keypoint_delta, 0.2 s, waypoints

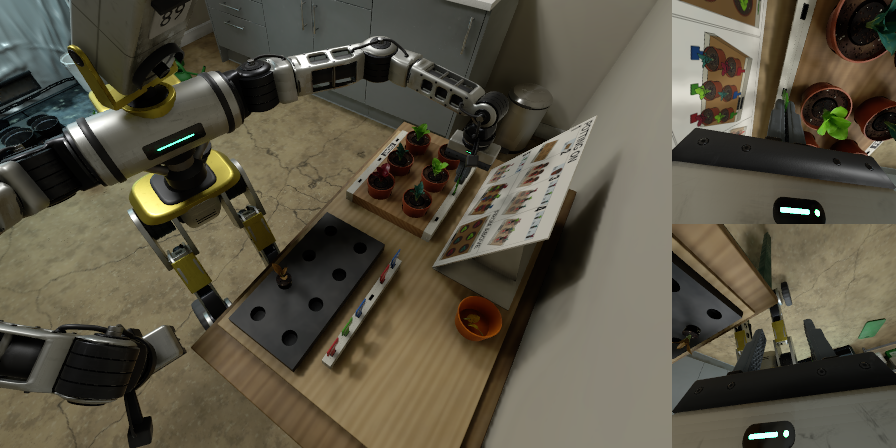R -295 574 144, -20 94 28, -81 0 -59, 54. L 329 638 619, 0 100 0, -82 0 58, 2. Base. Camera 748, 0 81 59, 100 0 0

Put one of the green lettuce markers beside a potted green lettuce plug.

R501500500 L500510501504501496496501501 B500500500
